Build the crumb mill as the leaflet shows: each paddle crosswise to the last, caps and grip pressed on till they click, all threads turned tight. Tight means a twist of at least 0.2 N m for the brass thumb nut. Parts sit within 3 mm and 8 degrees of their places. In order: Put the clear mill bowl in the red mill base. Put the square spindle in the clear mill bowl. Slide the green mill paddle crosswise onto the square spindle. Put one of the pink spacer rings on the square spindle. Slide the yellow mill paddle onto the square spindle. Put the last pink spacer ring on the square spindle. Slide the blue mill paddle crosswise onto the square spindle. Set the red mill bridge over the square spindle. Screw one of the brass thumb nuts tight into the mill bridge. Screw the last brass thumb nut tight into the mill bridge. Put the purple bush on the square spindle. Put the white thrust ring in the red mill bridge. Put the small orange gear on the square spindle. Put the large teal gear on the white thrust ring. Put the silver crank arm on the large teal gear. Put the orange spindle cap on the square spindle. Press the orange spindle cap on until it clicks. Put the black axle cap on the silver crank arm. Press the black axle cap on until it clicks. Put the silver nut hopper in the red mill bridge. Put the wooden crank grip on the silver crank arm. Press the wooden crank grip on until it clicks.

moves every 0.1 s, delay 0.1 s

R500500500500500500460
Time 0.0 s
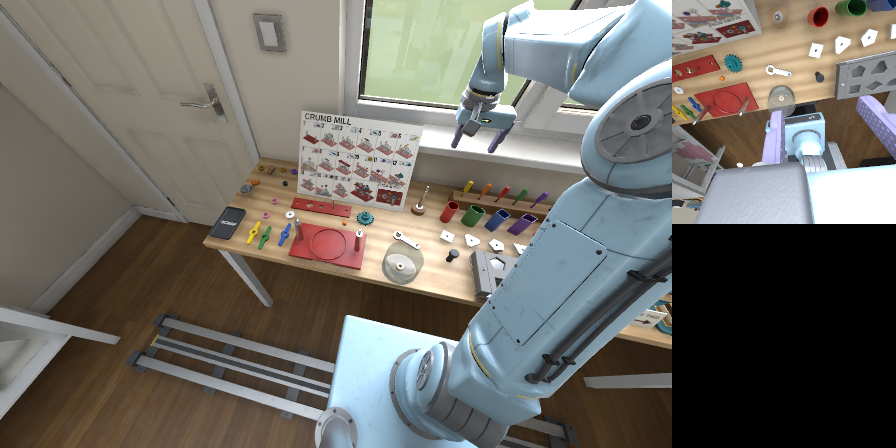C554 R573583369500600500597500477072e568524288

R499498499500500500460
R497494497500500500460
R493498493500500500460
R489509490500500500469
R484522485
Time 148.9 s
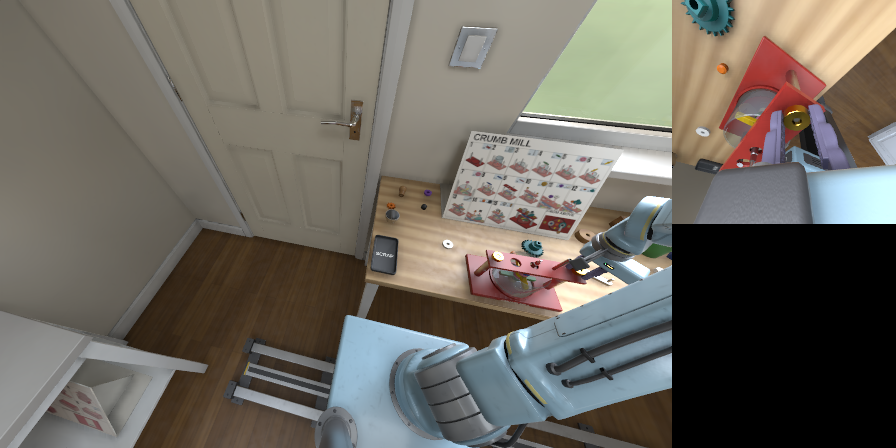C554 R655637315500600500540500408025e606534275

R506500501500556500500
R506500500500555500500
R506500499501555500500
R506500498501556500500
R505500496501556500500
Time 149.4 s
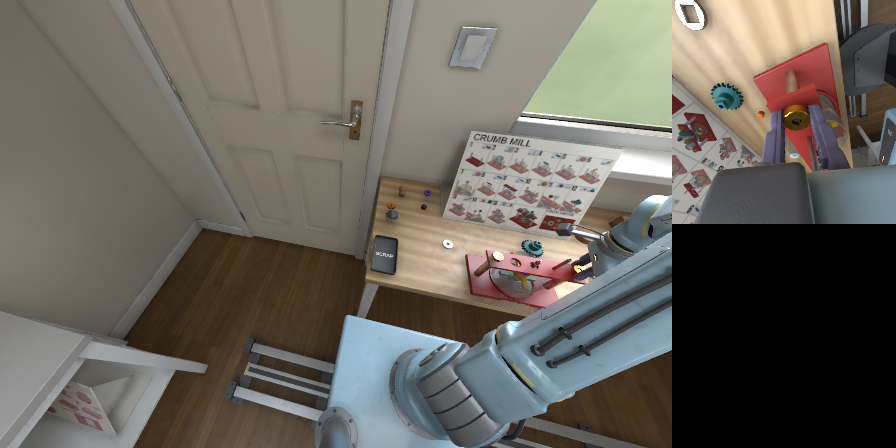C554 R658637315500600500441500420025e602535283

R504500496501556500500e495501510
R503500495501556500500
R502500494501556500500
R500500494500554500500
R499500494500556500500
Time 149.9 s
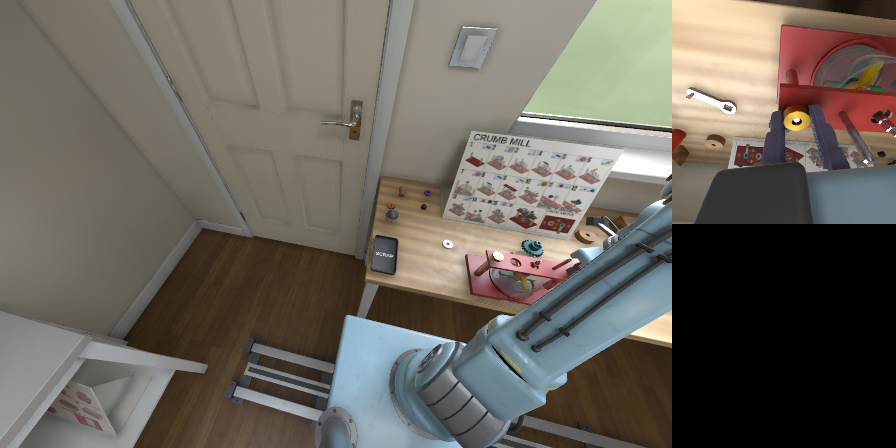C554 R659637312500600500401500512025e598536290

R497501495500555500500
R496501495500555500500
R495501496501556500500e490502513
R495501497501553500500e491502513
R496501499500534501500e494502509
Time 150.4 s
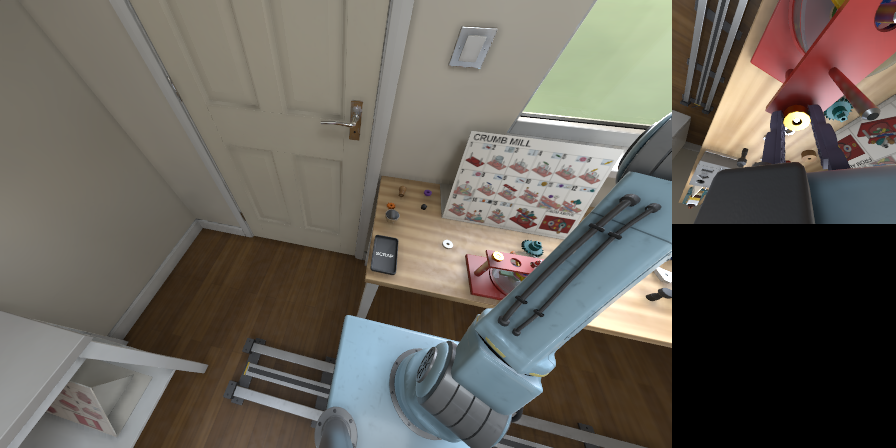C554 R658638309501600500459500591025e593537298

R498500500500513501500e498502504
hold
hold
R500500501500499500510
R500500501500499500509
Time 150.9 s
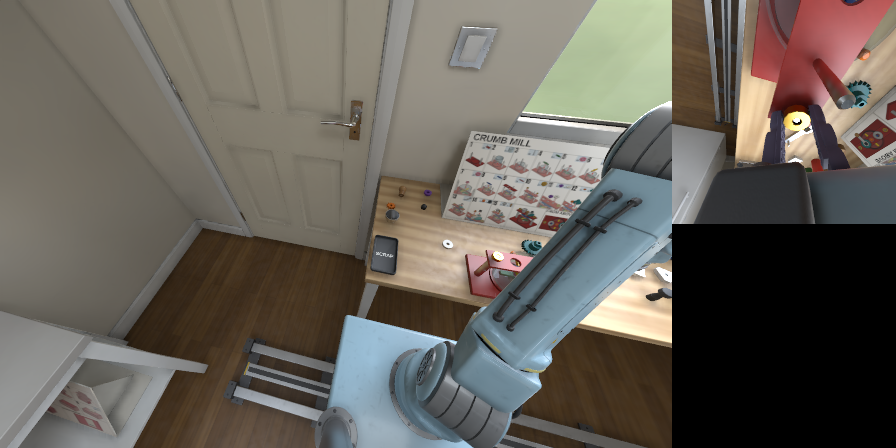C554 R657637309500600500470500595029e592537299

hold
hold
R500500501500497500500
R502500501500479500500
R505500502500457500500
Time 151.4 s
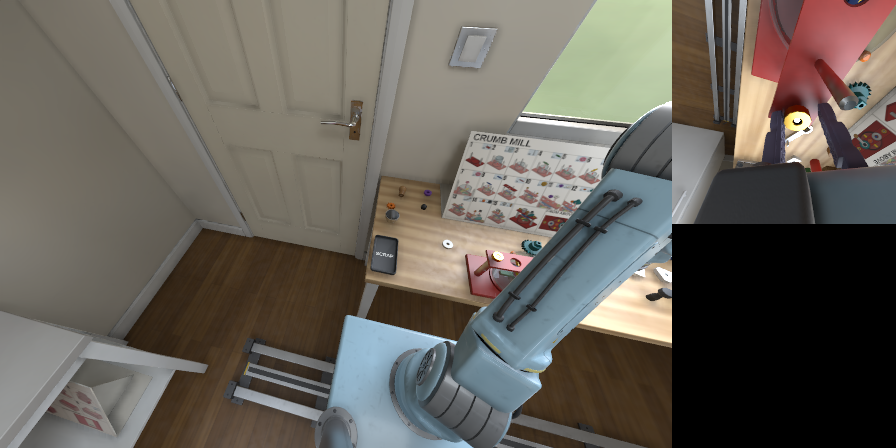C554 R658637309500600499459501591034e593537298

R507500504500446500500
R506500505500444500500
R504500506500444500500e513498482
R503500507500445500500
R501500507500444500500
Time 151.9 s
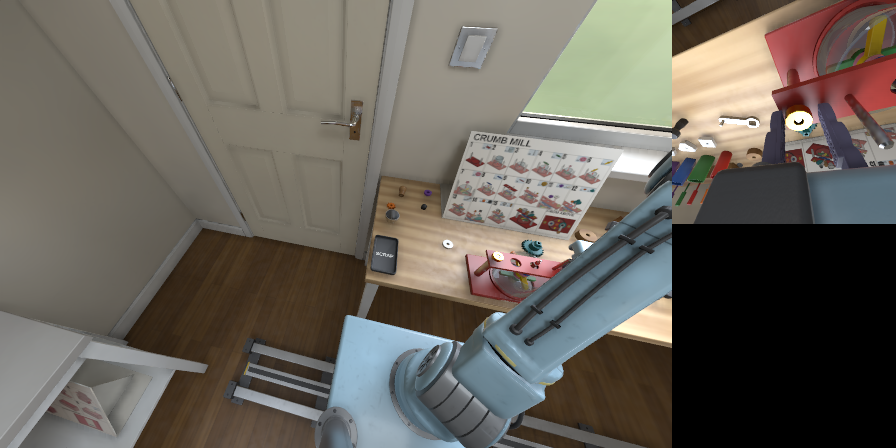C554 R660638312500600500401500511034e599536290

R499500507500444500500
R497500507500444500500
R496500506499445500500
R495500505499446499500
R494499505500445499500e507498485
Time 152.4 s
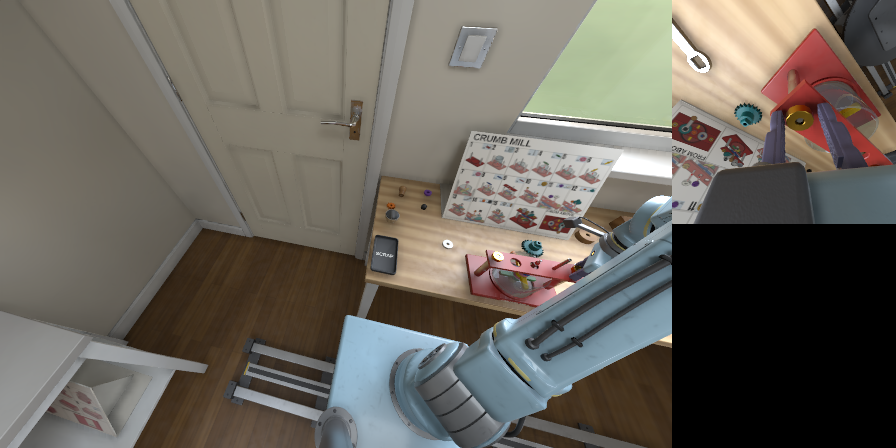C554 R658638315500600500441500419034e603535284

R493500503500444500500
R493500501499445500500
R492500500499444500500
R492500498500444500500
R493500496500444500500
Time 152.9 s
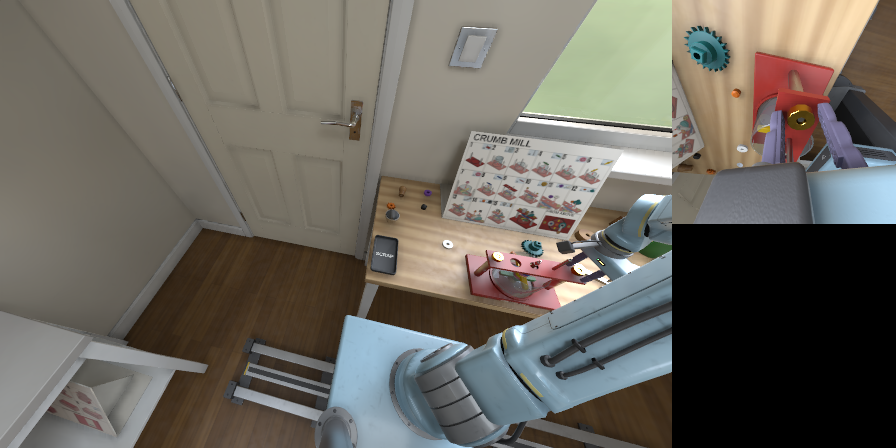C554 R654638316500600500541500409034e606534276

R494500495499445500500
R496500494499445500500e508501481
R497501493500444500500
R498501492500445500500
R499500493500445500500
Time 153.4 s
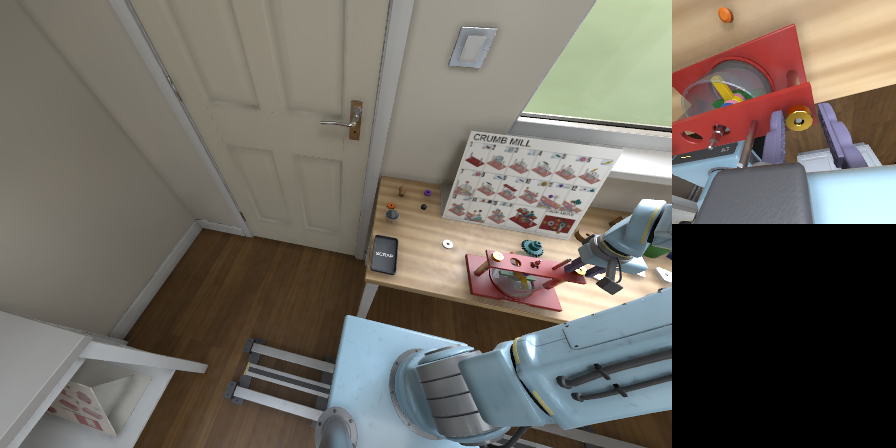C554 R652638313500600500599500489034e609535266

R501500492500444500500
R503500492500445500500
R504500494499445500500
R505500495499446500500e512508482
R506500496500448500500e513509482
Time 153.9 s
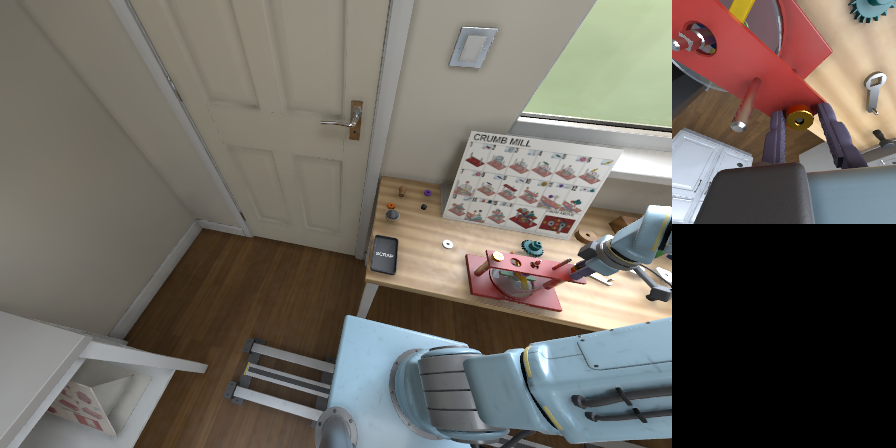C554 R654637309500600500560500580034e615537257

R507500496500447500500e513509483
R507500500500448500500
R506501502499448500500e517515485
R505501502500462500500e516515485
R503500501500482500500e509508491
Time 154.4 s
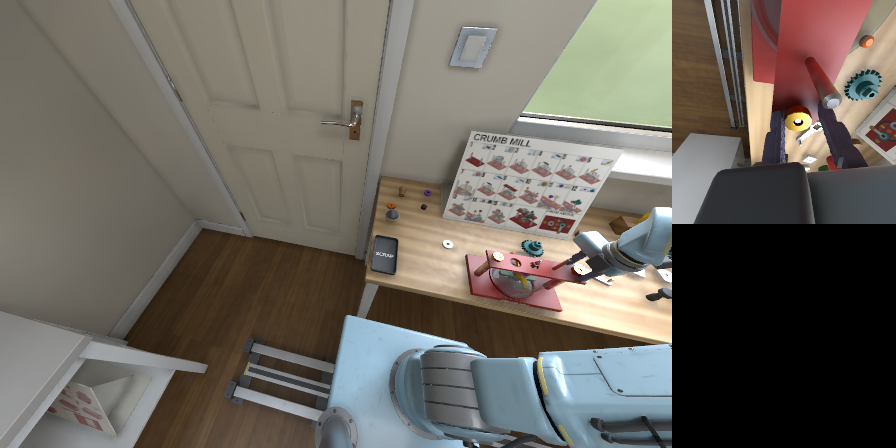C554 R657638309500600500474500596034e622544249

hold
hold
R500500499500501501466
hold
R500500500500500500500
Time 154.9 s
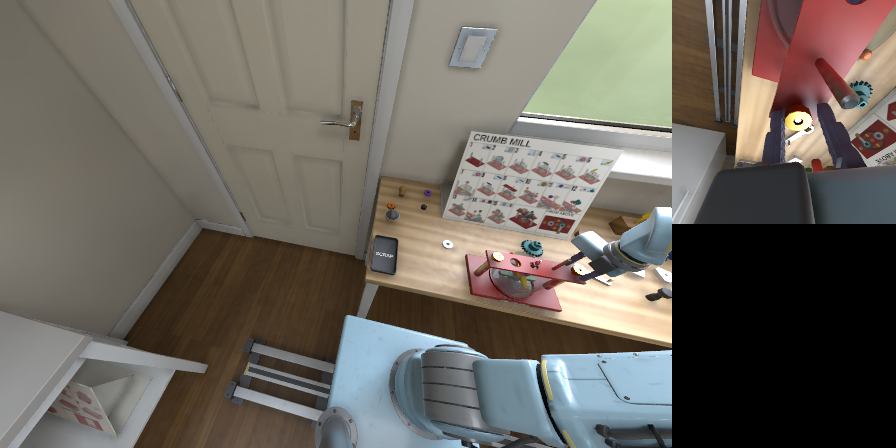C554 R657638309500600500470500595027e623545248

hold
hold
hold
hold
R498500499500514500500e491492509
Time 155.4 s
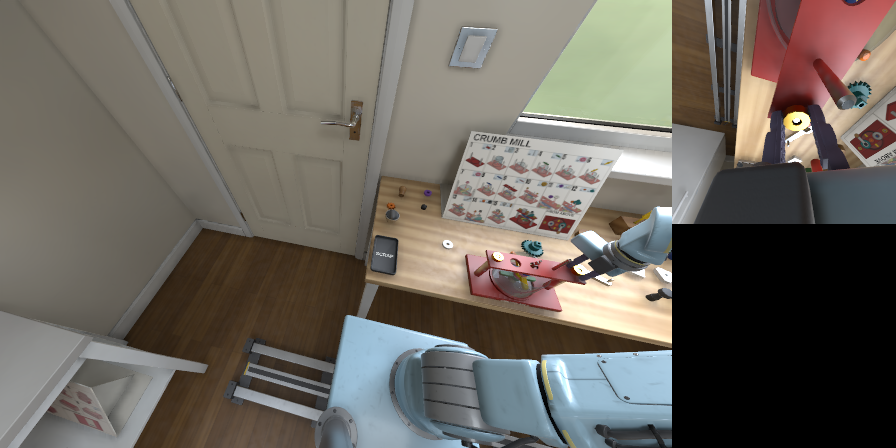C554 R657638309500600500469500595025e623545248

R496500499500536500500
R495500499500549500500
R494500500500553500500
R494500502500553500500
R495500503500553500500
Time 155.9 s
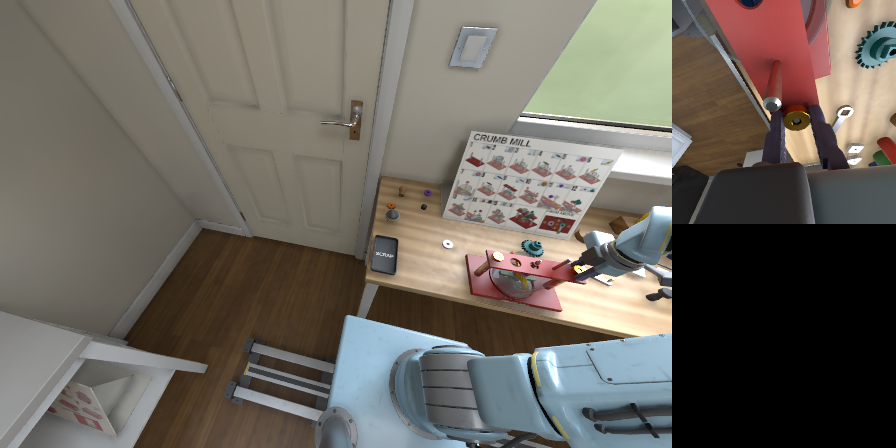C554 R655638310500600500551500586025e616538256

R496500504500553500500
R496500505500555500500
R498500506500555499500
R499500506500555500500
R500500507500555500500
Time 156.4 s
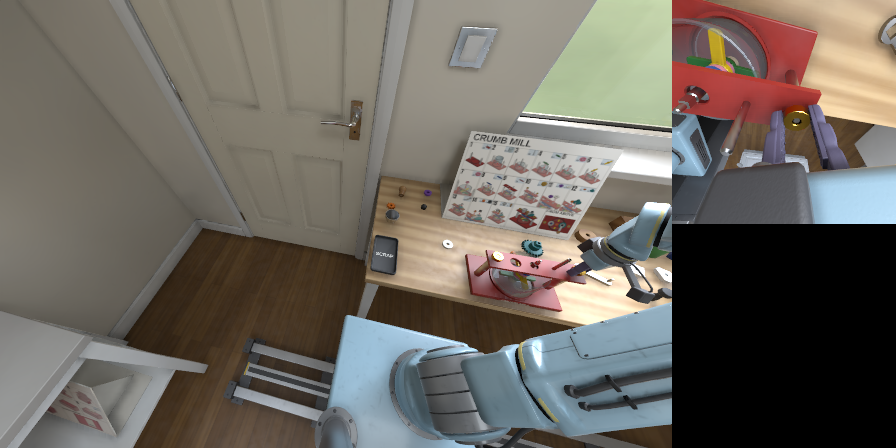C554 R653638312500600500600500501025e610535265

R501500506500555500500
R503500506500556500500e494499514
R504500505500556500500e495500514
R505500505501556500500e494500515
R506500504501555500500e494500515
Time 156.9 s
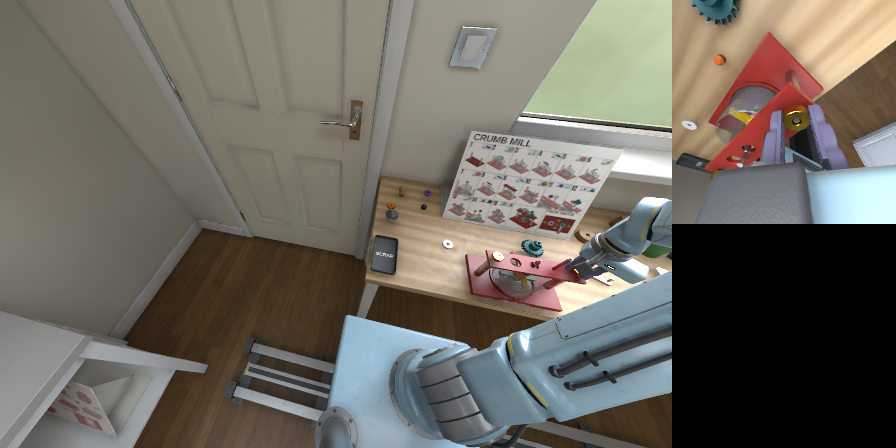C554 R654638315500600500551500414025e606534274

R506500502500556500500e495501514
R506500501500555500500
R506500500500556500500
R506500498500556500500
R506500497501556500500
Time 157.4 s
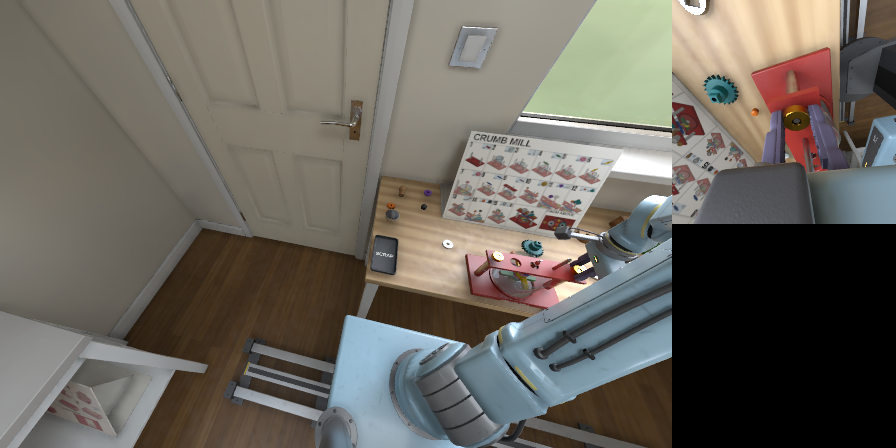C554 R658638315500600500451500413025e603535282

R505500496501556500500
R504500495501555500500
R502500495500555500500
R501500494500556500500e493501511
R500500494500556500500e493500510
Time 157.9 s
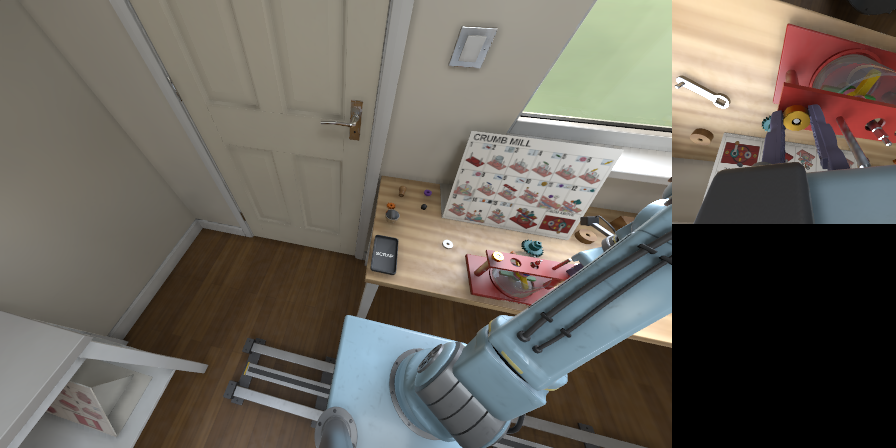C554 R659638312500600500400500499025e599536289

R499500494501556500500
R497500495501555500500
R496500495500555500500
R495501496500555500500
R495500498500547501500
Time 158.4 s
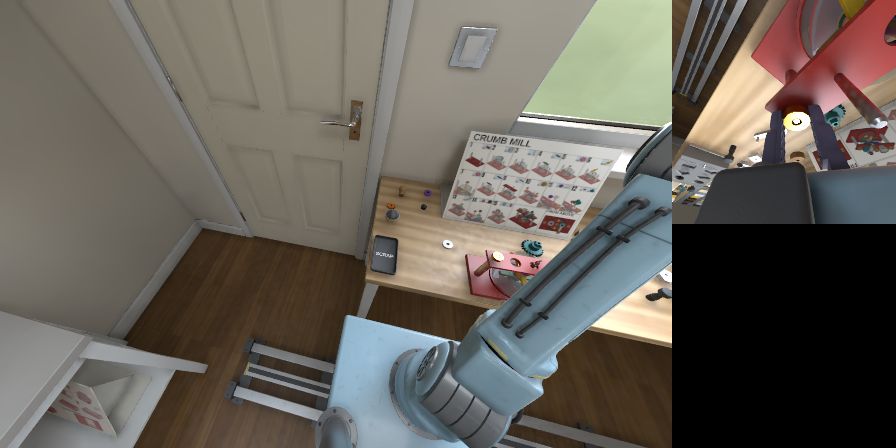C554 R658638310500600500449500586025e594537297

R497500499500525501500
R499500500500508500500
hold
hold
R499500500500499500510
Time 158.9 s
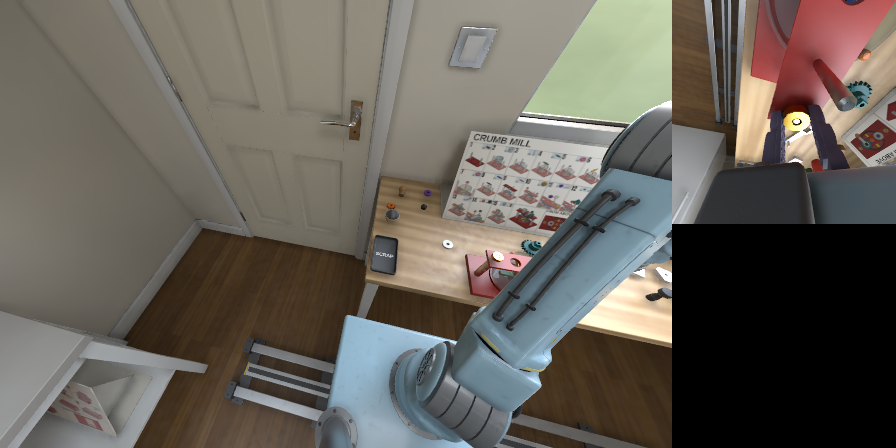C554 R657638309500600500471500596025e592538300

R499500500500499500509
hold
R500500501
R501500501500491500500
R504500501500470500500
